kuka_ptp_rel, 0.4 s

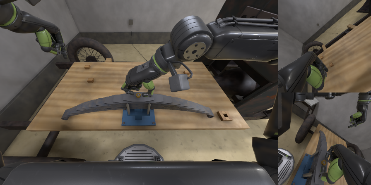R joints 112 37 -86 128 105 -57 15, 300 3 188, 0 0 -100, 18 98 0, 16, tips 17 25 106, 17 69 108, 6 44 74, -10 41 66, -22 39 59. L joints 117 67 -77 118 88 -96 51, 414 276 280, 0 0 -100, -100 -1 0, 0, tips 21 -44 80, 17 -48 124, 6 -44 74, -10 -40 66, -23 -38 60. Torso joints 305. Base. Head 0 52. Camera 96 1 467, 61 0 -79, 0 -100 0

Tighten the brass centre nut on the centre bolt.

R: PTP_REL {A1 -12.32, A2 -8.36, A3 8.82, A4 -16.10, A5 20.32, A6 -17.99, A7 -51.55}
R: GRIP(15.4)
R: SET_ring({ring_x 0.0, ring_y -0.7, ring_z 1.2})
L: PTP_REL {A1 -0.17, A2 0.18, A3 -0.08, A4 0.26, A5 -0.13, A6 0.20, A7 0.08}
SET_torso({t1 1.7})
